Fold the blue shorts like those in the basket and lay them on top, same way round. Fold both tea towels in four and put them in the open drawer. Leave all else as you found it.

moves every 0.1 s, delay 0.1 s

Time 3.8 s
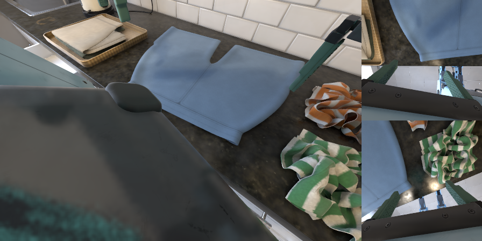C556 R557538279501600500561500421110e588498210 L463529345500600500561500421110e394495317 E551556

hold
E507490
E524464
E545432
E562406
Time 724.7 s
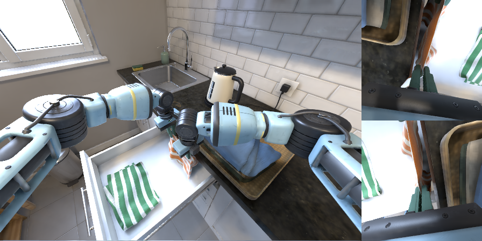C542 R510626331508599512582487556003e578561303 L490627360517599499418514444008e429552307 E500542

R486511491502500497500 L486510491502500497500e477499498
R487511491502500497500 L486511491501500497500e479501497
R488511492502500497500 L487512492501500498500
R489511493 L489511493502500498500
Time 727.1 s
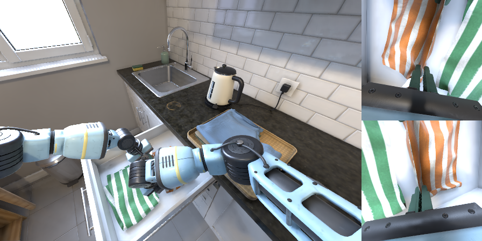C542 R482655314526593525577465553003e540577297 L462655343535593511423535447008e394564294 E500542

R494506497501500498500 L494506497501500498500
R495506497 L495505497501500499500
L497503498
R500501499
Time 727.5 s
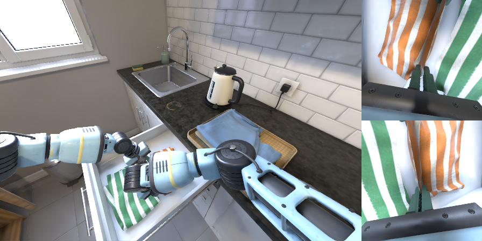C542 R480657313528593525576463553003e537579295 L460657342536592512424537447008e392565292 E500542

hold
hold
R500500499500500500510 L499500500
R499499499500500500512 L499499499500500500510
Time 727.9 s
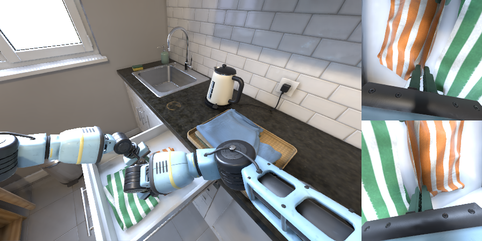C542 R480657313528593525576463553013e537579295 L460657342536592512424537447008e392565292 E500542

R499499499 L499499499500500500507
R498498499501500500508 L498498499500500500512
R498497499 L498498498
R497497498500500499508 L498497498501500500515
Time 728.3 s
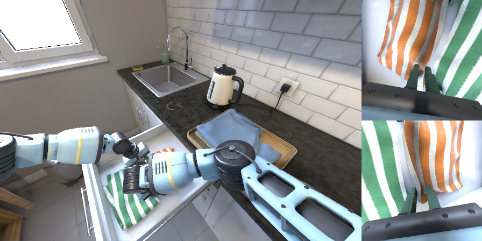C542 R480656312528592526576462552023e536579295 L459656342536592512424537447023e391565291 E500542

R497497498 L497497498
R497496498e497495501 L497496498
R496493498499501501500e499493502 L496493498499500501500
R495490497499501503503 L495490497498500502503
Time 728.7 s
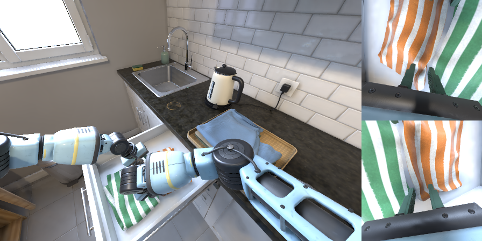C542 R478654311528593525577463552031e535577295 L458654341536593513423537447031e389563290 E500542

R494485497499500503500 L494485496498500502500
R494482497498500502500 L494482496498500502500e495485499
R495479497498500502500 L495478497498500502500
R497477497498500503500 L496478498498500503500
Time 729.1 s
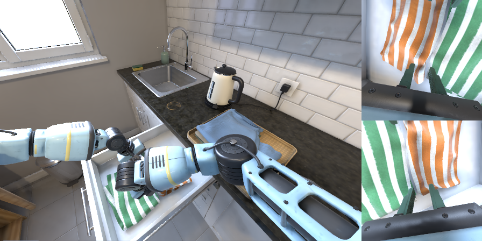C542 R476647310524594523578467553034e536574297 L455647339533594510422533446034e387557290 E500542

R499476497497500504500 L498476499497500504500
R500474498497500504500 L499474501497500504500
R502472499497500504500 L499471502497500504500
R503469498496500504500 L499469503496500505500
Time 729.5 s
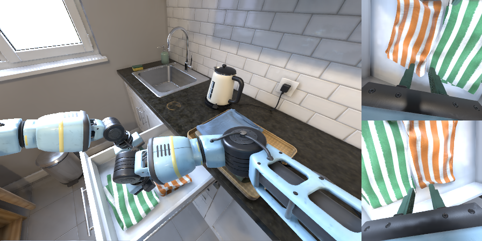C542 R475635309518596519580474554034e541569300 L454635339527596506421526445034e386551290 E500542

R505466499496500504500e516482508 L500466505496500505500e507479506
R507464499497500505500 L501464507497500505500e509477506
R508462500497500505500 L502462508497500505500e510479506
R508463500496500504500 L503463508497500505500e510482506
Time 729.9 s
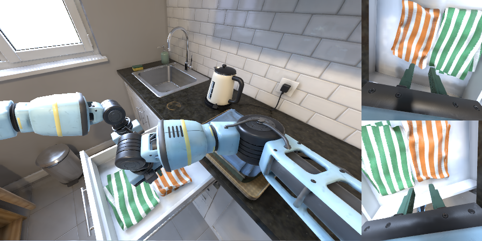C542 R478620308511598515581483556034e549562303 L455620342520598502419517444034e390542292 E500542

R506476500 L502476505e507488504
L501492502499500501500
hold
hold
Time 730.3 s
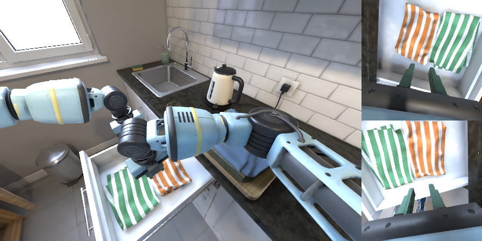C542 R480613308509599512582486556034e551559304 L456613343517598500419514444034e392539293 E500542

L500500500
R500500500
R502494498500500501512 L497493497499500501512
R506483495499500503500 L491482491498500502500
R511474494498500504514 L487473486498501503518
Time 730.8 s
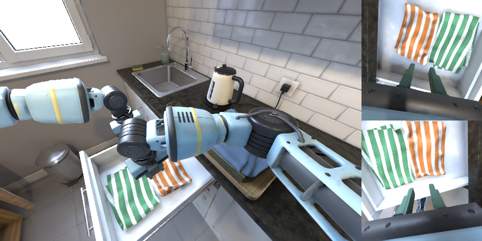C542 R480611307508599512582487556046e554558304 L455611342516599499418513444044e390537292 E500542

R515473492497500504500 L485472484497500504500
R517474492497500504510 L486473483497500504511e491483489
R518475493497500504500 L486475482497500504500
R520475493498500504511 L485476481497500504510
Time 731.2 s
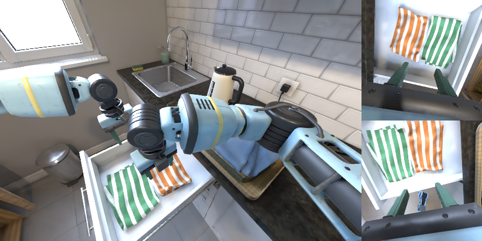C542 R487600304501600509582494556066e563554305 L448599335511599495418506444067e385530287 E500542

R521477492498500504500 L485478480497500504500
R523476492498499503506 L485478479497500503507
R525477492499498502500e528479498 L486480478498498501500
R528477492499497500507e530472496 L486481477499497500506
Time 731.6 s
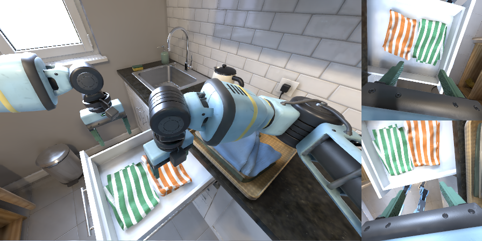C542 R496589301496600506582500557083e575549304 L442590326506599491418500443084e379527280 E500542

R531478491499497499500e530479494 L486481475500497500500
R534478491500497500506 L485482474500497500507
R537480492500497500500e536483489 L485484473500497500500
R539480493500497500507e540477484 L486484472499497500507e484498475
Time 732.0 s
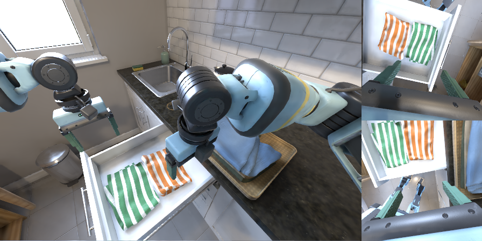C542 R510580297495600506579500561096e590541301 L435582315507599492421501439097e371526270 E500542

R541480492499497499500e541483481 L486485470499497500500e484499474
R544480491499497499507 L485485469500497501506e483502473
R545482491500497500500 L485488468500497501500e484508473
R536486494500497500500 L489491474499497500500
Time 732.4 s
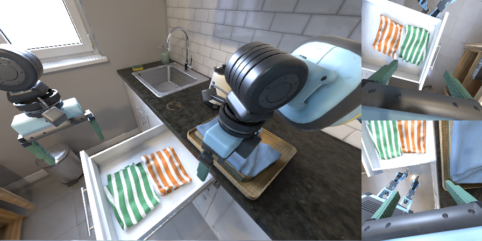C542 R529572293495600506576500565110e608536291 L429576303507600493424500435110e363528258 E500542

R518494497 L495496487
hold
hold
hold
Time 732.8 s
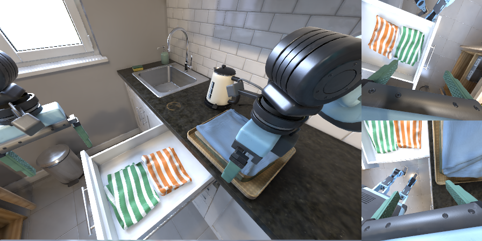C542 R536569292495600505575500567110e612536288 L426574298507599492425500434110e362529256 E500542

hold
hold
R500500500 L500499500
hold
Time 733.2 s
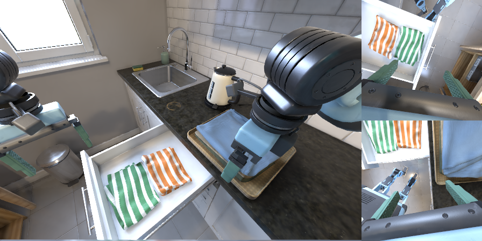C542 R536569292495600505575500566110e612536288 L426574298507599492425500434110e362529256 E500542

hold
hold
hold
hold
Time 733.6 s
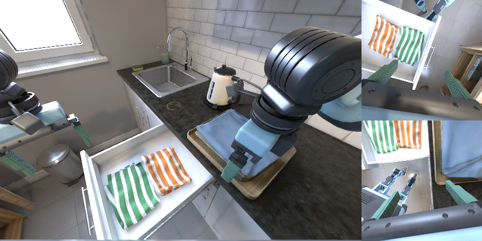C542 R536569292495600505575500566110e612536288 L426574298507599492425500434110e362529256 E500542

hold
hold
hold
hold
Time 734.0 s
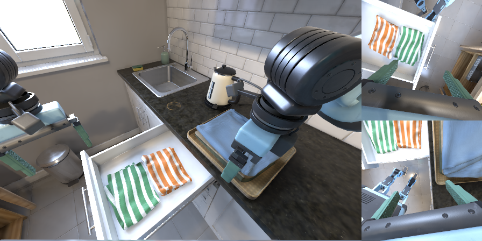C542 R536569292495600505575500566110e612536288 L426574298507599492425500434110e362529256 E500542

done
